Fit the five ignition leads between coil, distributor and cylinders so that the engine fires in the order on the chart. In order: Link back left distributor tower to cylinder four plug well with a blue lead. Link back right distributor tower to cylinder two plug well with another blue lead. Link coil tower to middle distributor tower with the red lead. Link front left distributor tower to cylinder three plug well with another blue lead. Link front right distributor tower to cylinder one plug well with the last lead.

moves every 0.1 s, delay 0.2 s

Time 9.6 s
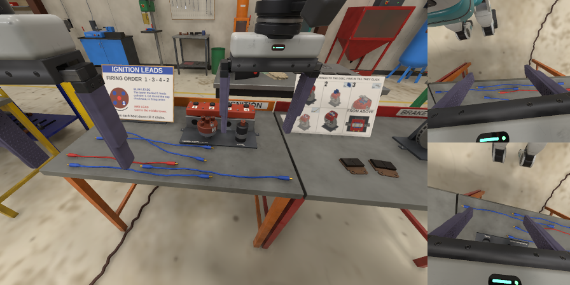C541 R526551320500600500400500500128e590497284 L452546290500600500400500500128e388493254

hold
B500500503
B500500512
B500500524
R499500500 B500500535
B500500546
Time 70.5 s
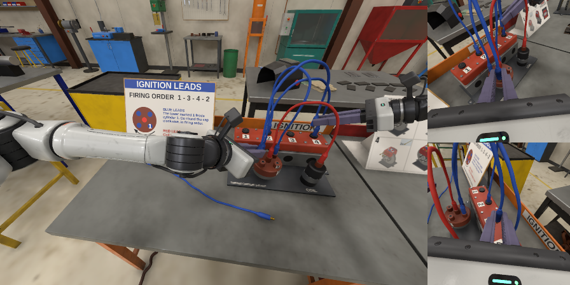C541 R591574366430550551559500581015e634541257 L537581333568550553562499421014e417542298

R487511509 L512510509
R492507505 L508506505
R496504502 L503503502e504499501
L501501500
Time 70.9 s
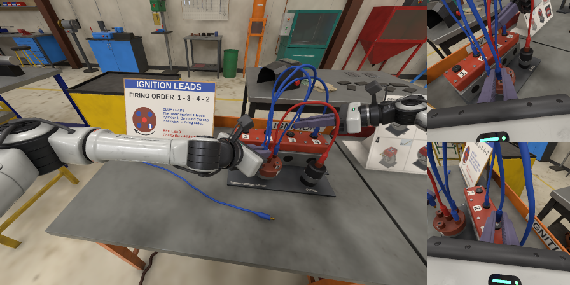C541 R581582374430550552560500580015e631544264 L544587339568550554562500421014e424546300

hold
hold
hold
hold
hold
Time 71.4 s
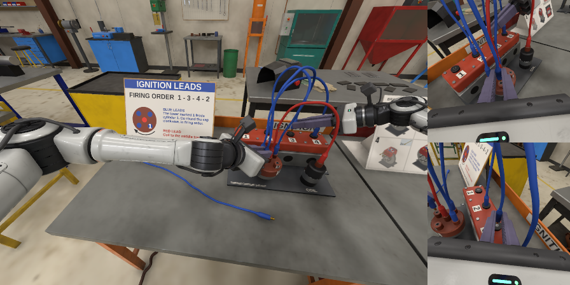C541 R580583374430550552560500580015e630544265 L545588340568550554562500422014e425546300

R501501500 L500501500
R501502500501500500500 L499502500
R500504500501500501500 L499505499501500500500
R500506500 L499506499
R501507500 L500507500
R500508500 L500507500
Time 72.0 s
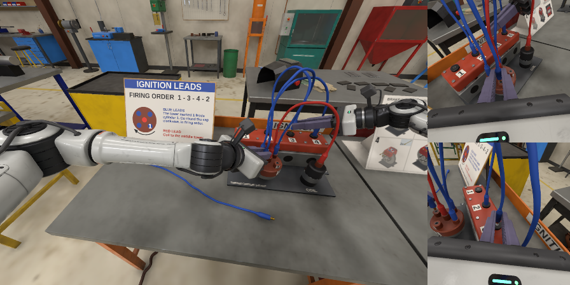C541 R580584374430549552560500580015e630545264 L545589340568549554562500421014e424547300

R500510500 L500509499
R500512500501500500500 L500512500
R501516500 L499516501
R501519500 L499517501
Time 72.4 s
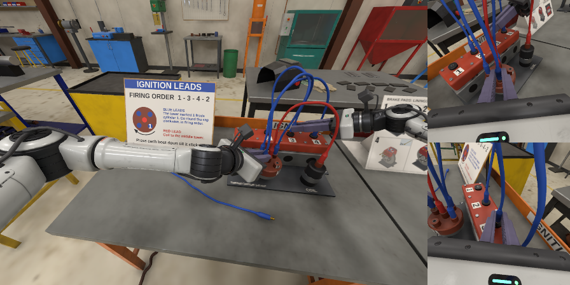C541 R580587375430548552560500580015e630547265 L545592340569548554562500421014e424551300

R500521500 L499519501e501507499
R500523500 L500521501e503505500
R501519500497500498500 Le503501501
L499517501
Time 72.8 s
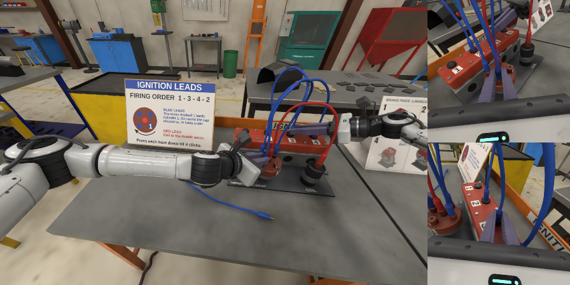C540 R580590375429546554560498580015e630549265 L546595340570546555562501421014e424555300

hold
R501519500
R501518500 L499516501
R501510500 L499509501
R501503500497499497512 L499503501497499503512
R501501500 L499502501
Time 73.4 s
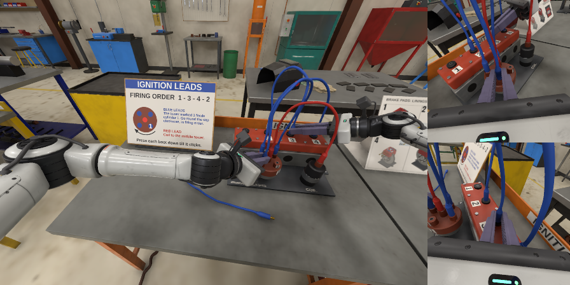C540 R580590375429545554560499580015e630549265 L546594341570545555562501421014e424555300

hold
hold
L500499500
hold
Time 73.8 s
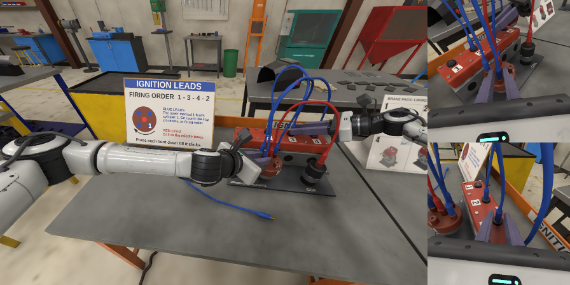C541 R580589374430548552559499580027e630548265 L545594340568548555562500422026e424553299

hold
hold
R503498497 L497498497
R508495494 L493495494
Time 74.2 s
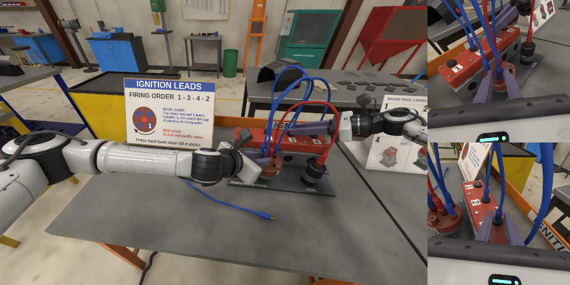C541 R580589374430548552559499580027e630548265 L545594340568549555562500422026e424553299

R515490488 L487490490e486490498
R521486483 L482487487
R530481477e512487476 L482487486
R536479473e512487474 L484488487
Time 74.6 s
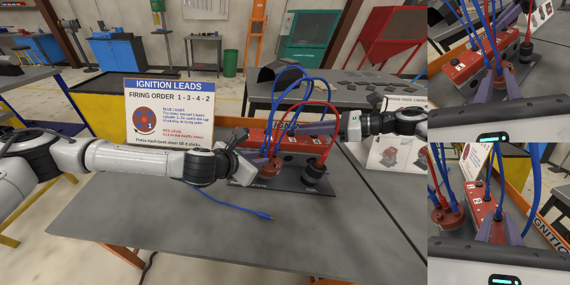C541 R585586371430548552560499580027e632547261 L541591336568549555562501422026e421550299

R540479468499500500500 L489492492
R540481465499500499500 L493496497499501502500
R530486464497499496500 L489500500499503506500
R516492463495498492500 L480504502499505510500
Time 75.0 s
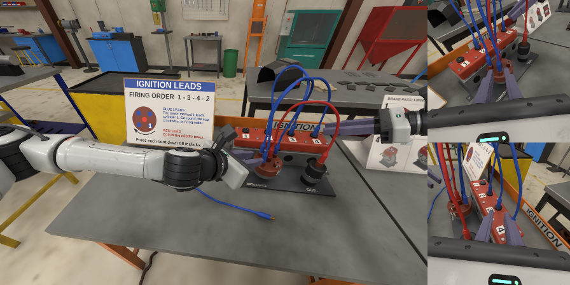C541 R602577358430549553560499580027e637542250 L535586332568549554562500422026e414547297

R497500463493497487500e503496486 L468506504498508515500e483459492
R481508462491496483500e503495478 L458509506497510520500e483449488
R471512461489497481500 L452509507497511522500e485450485
R467512460488497480500 L449509506496512524500e491459486
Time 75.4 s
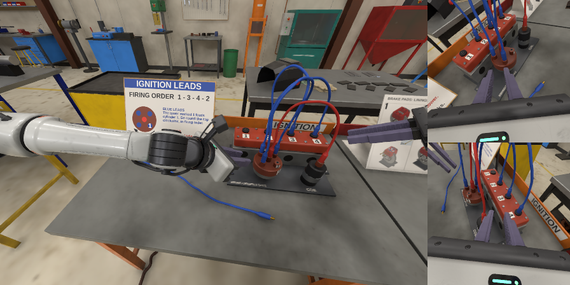C541 R605575342437563546557497582027e640540237 L524588333563562547553510416026e409535295

R467513461488496479500 L448510507496512525500e494472489
R468513461488496479500 L447510506496512525500e496482492
R468512461488496479500 L447509505496513525500
R468511461488496480500 L446509506496513525500
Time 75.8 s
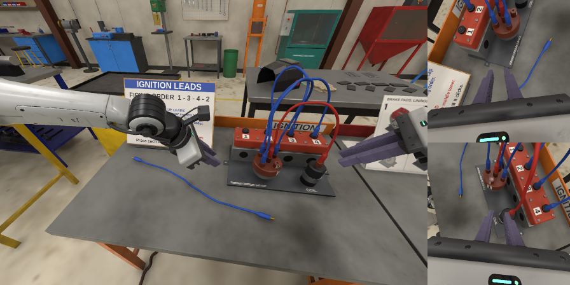C541 R592581324460586531552494585027e641538232 L501593336544583534532521408026e403519288

R468513463488496480500 L446510508497512525500
R469514467488496481500 L446510510497512525500
R471516475489497482500 L446512513497511523500e509495503
R472520484490497483500e473493559 L448515517497510521500
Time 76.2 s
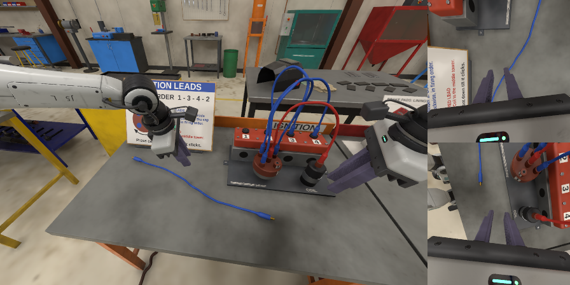C541 R578586307488598514545492589027e639537244 L477596339516596523506523403026e403515287

R471525494491497485500e465495560 L449517522498509519500
R472528502492498486500 L450519525498508518500
R472529504492498487500 L450520525498508517500
R472529504492497488500e451498546 L451519526499508516500
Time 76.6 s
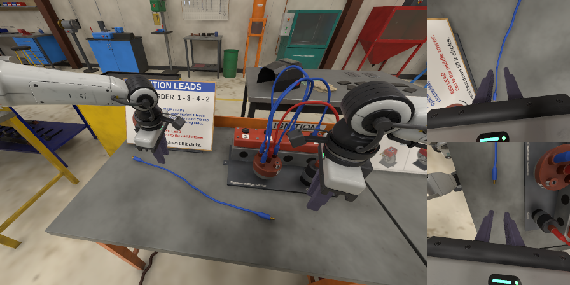C541 R565596302514599500539494592027e627534269 L454603347490598518485517403026e405514288

R472529505493497488500e447488540 L451519527499508516500
R473528506494498487500e443494535 L452518527499508516500e506522509
R475525505494498489500e444499528 L456517524499507515500
R479520504495498491500e453501520 L463514520500506513500e504519506
